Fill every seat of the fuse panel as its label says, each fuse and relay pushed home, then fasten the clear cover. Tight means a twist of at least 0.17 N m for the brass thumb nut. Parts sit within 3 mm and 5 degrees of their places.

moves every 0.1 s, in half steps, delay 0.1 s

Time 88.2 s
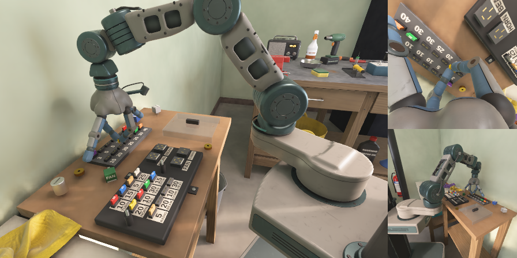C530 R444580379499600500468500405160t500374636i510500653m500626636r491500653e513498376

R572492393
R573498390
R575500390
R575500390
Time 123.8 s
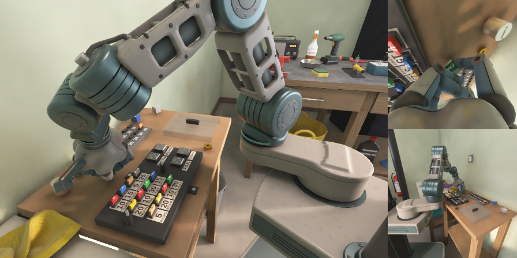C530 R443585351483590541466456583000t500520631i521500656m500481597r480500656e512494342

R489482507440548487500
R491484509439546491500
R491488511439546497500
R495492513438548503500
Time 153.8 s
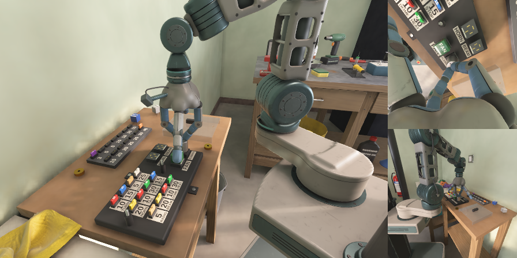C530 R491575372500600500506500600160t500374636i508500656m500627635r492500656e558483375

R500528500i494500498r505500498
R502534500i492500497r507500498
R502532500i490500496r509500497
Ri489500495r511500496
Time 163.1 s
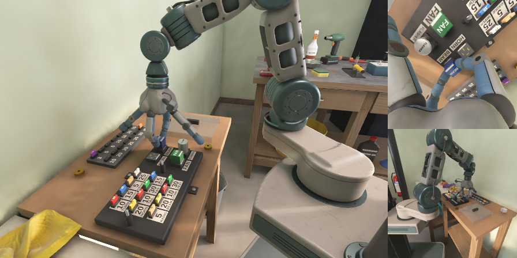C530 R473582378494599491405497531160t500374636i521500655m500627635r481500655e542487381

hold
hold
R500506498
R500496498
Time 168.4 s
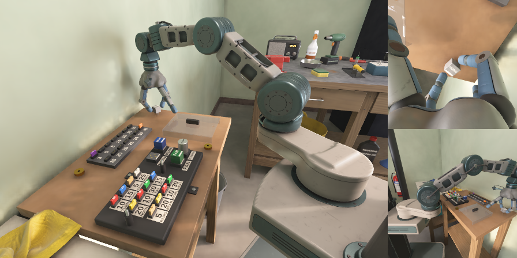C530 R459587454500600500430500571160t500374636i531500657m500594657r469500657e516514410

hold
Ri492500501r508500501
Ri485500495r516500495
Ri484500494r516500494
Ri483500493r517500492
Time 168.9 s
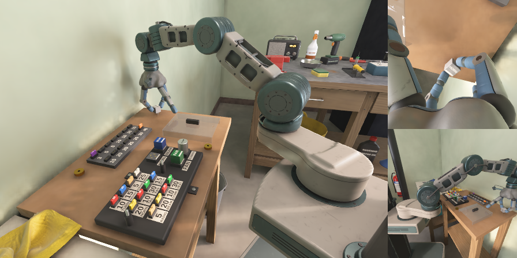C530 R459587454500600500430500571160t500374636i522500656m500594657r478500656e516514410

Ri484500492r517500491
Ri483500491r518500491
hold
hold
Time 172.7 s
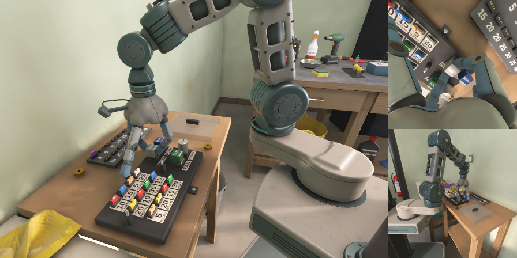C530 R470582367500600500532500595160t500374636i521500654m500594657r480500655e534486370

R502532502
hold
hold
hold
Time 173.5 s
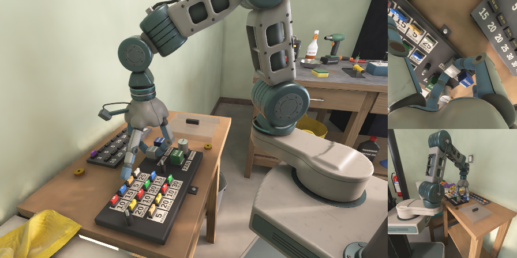C530 R470583367501600500532500595160t500374636i521500654m500594657r479500655e534487371

hold
Ri508500499m500516491r492500499
Rm500519490
Rm500519489
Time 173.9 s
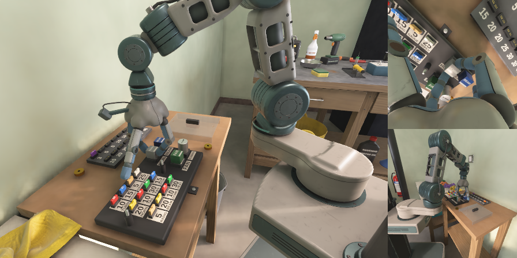C530 R470583367501600500532500595160t500374636i522500654m500596656r479500655e534486371

Ri510500500m500518487r490500500
Ri505500502m500514489r495500502
Ri502500503m500511490r498500503
Ri498500503
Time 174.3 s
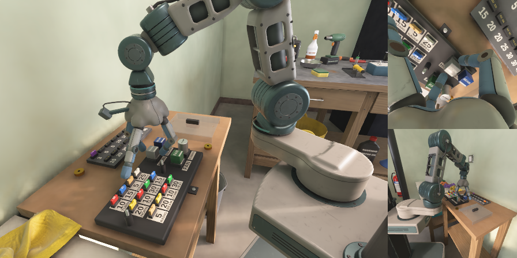C530 R470583367501600500532500595160t500374636i532500654m500620642r469500654e534486371

Rm500503497
hold
hold
R500488500
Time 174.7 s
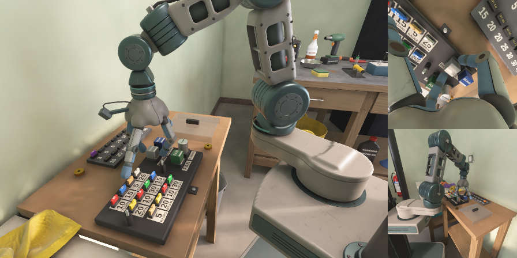C530 R470583367501600500532500595160t500374636i531500657m500626636r469500657e534486371

R500474502500496500500
R510462519500482500500
R523458540500464500500
R538464568500442500500
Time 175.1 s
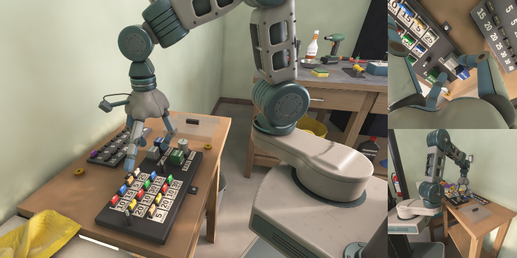C530 R471577369501600500524500597160t500374636i530500657m500626636r469500657e537486372

R551478587500424500500
R556490596500416500500
R558496596500414500500
R558500594502412500500
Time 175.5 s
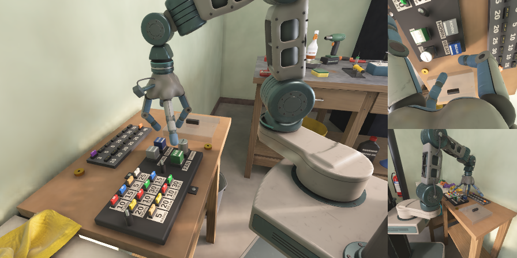C530 R481573387500600500470500595160t500374636i530500657m500626636r469500657e548484378

R556502594502412500500
R554504596500414500500
R554510594500418500500
R545520577500432500500
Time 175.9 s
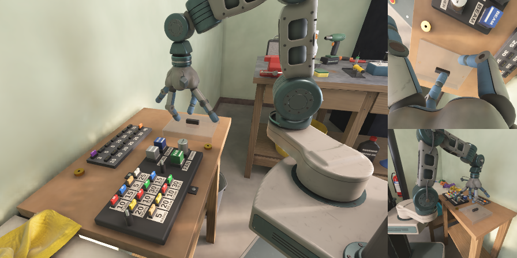C530 R493573407500600500420500559160t500374636i530500657m500626636r469500657e556484384

R533530554502448500500
R515530528502472498500
R505522509
R500510500
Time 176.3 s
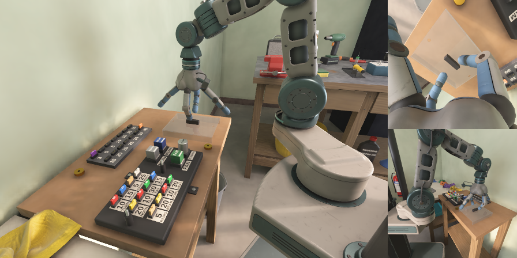C530 R499579417500600500405500532160t500374636i530500657m500626636r469500657e559485388

hold
R500500500500500500500
hold
R500500500
R500504500
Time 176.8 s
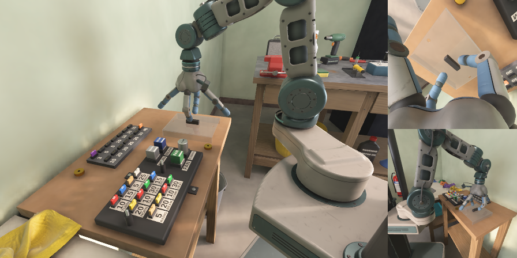C530 R499580417500600500405500532160t500374636i530500657m500626636r469500657e558486388

R500514500
R502520500
R502522500
R500518500
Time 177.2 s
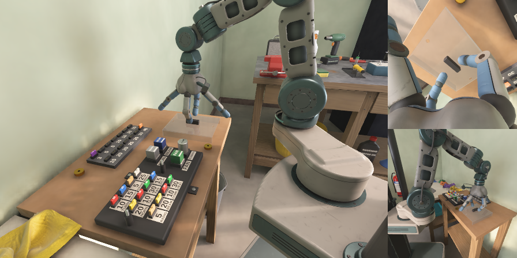C530 R499582417501600500405501532160t500374636i530500657m500626636r469500657e557486389

R500514500
R500508500
hold
hold
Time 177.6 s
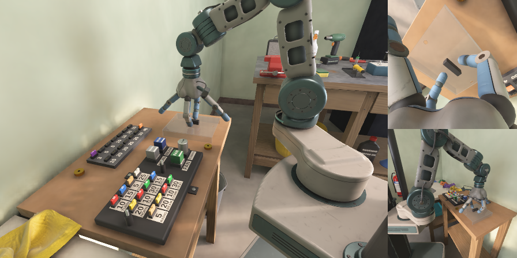C530 R499585417500600500405500532160t500374636i530500657m500626636r469500657e556486389

Ri492500501r509500501
Ri487500498r512500499
Ri484500494r516500494
Ri482500492r518500492
Ri484500493r517500492
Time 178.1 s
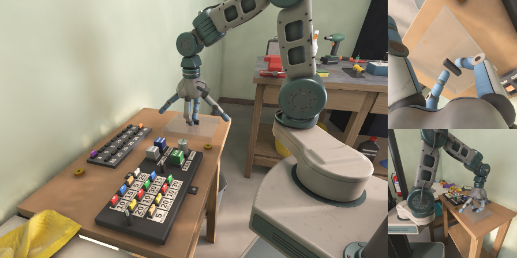C530 R499585417500600500405500532160t500374636i520500655m500626636r480500656e556486389

Ri486500493r514500493
Ri484500491r516500491
Rr516500490
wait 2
R500488500
R500474500
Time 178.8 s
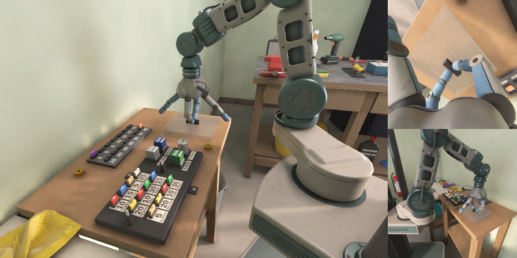C530 R499585417501600500405501532160t500374636i514500653m500626636r486500653e556486389

R500446498500498502500
R497420492500496502500
R491400475500486500500
R482394452500474498500
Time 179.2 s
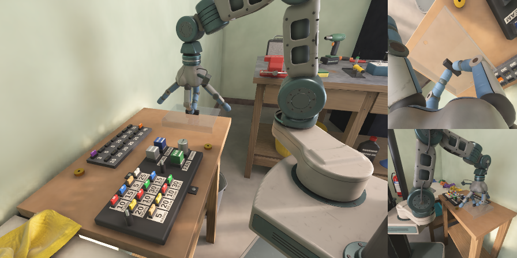C530 R499572416499600500405499530160t500374636i514500653m500626636r486500653e560485387

R472414421500458498500
R465442395500444500500
R459472380500436500500
R459490376500432498500
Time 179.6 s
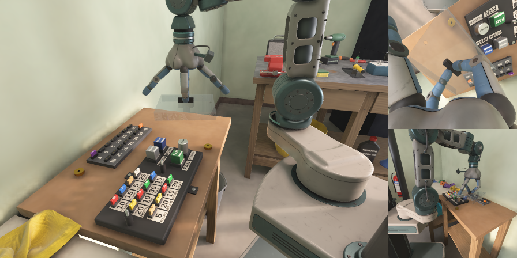C530 R493556399500600500400500497160t500374636i514500653m500626636r486500653e563483381

R459498374500432498500
R459500374500432500500
R459500374498432500500
R459500376498432500500
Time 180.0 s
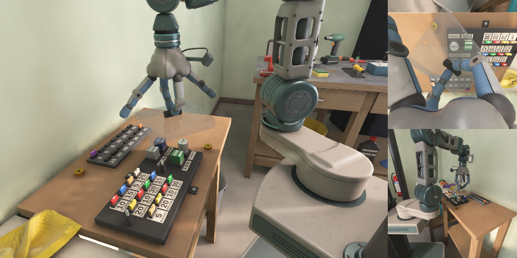C530 R484556372500600501414501450160t500374636i514500653m500626636r486500653e557483377

R459502376498434500500
R461510378500434500500
R462532386500438500500
R466556399500446500500
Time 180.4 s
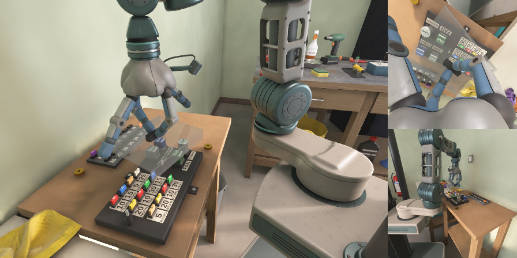C530 R476558346500600501447501415160t500374636i514500653m500626636r486500653e545484370

R478570432498464500500e453520473
R490572467498482500500e470516485
R499552494
R498530498498500502500
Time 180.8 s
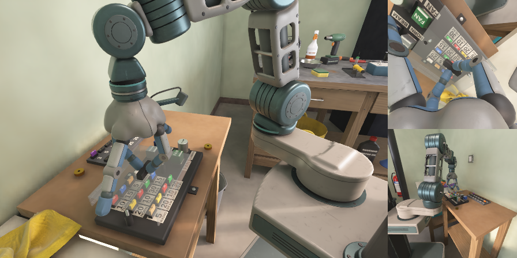C530 R472572334501600501468501405160t500374636i514500653m500626636r486500653e535487363

R500512500
R502502504
hold
hold
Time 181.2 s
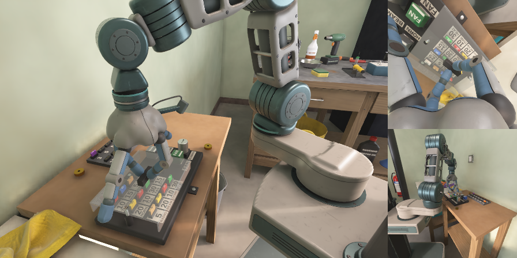C530 R472574334500600501468500405160t500374636i514500653m500626636r486500653e534487363

R500502502500500498500
R498504502498498496500
R498506502
R500508502
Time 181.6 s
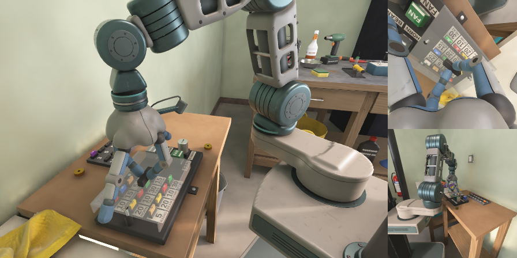C530 R472575334501600500469500405160t500374636i514500653m500626636r486500653e533488363

R502510500
R500510500
R500512500
R500512502
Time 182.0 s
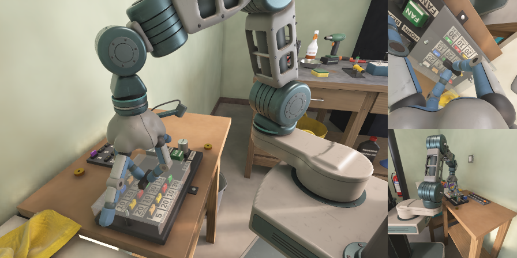C530 R472577334502600499469500405160t500374636i514500653m500626636r486500653e533488363

R500512500
R500510500
hold
hold
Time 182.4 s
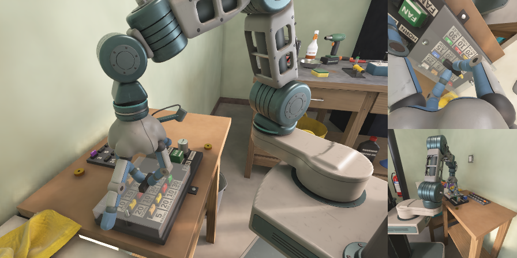C530 R472580334502600499469500405160t500374636i514500653m500626636r486500653e532488362

Rt500522515i509500504m500470519r491500504
Rt500545521m500456521
Rt500541518i508500504m500460518r492500504
Rt500527507m500474507
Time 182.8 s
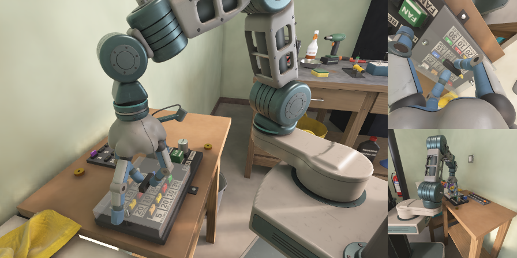C530 R472580334502600499469500405160t500404654i520500656m500596654r480500656e532488362

Rt500511502m500487502r498500501
Rt500510503i493500497m500487504r507500497
R500500500
R500490500t500509503
R502480504m500487504
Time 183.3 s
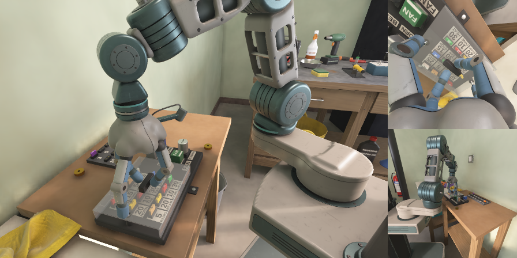C530 R472579334502600500469500405156t500413656i518500655m500589656r482500655e532488362

R519470522500496500500
R538466548500492500500t500505501i503500500m500491502r497500500
R559472575500488500500t500505500i502500499m500493500r498500499
R572484594500484500500t500501499i512500503m500502498r488500503
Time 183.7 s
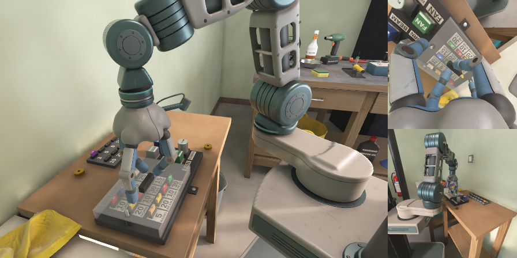C530 R475574339501600500472500404135t500422659i515500654m500576660r485500654e538486366

R579494603500480500500t500508498m500496497
R581498605500480500500t500509499m500494498
R581500603502480500500t500511499m500491499
R581504601502480500500t500513500m500489500
